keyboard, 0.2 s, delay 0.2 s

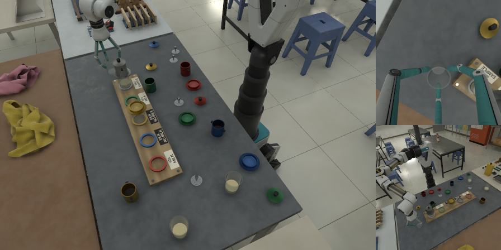R -410 795 1042, 0 100 0, 52 0 -86, 51, tips 0 -31 198, 28 16 199, -28 16 199. Base. Camera 860, -1 78 62, 100 2 0

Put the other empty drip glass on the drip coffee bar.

> a4 r33 s33 q1 x14
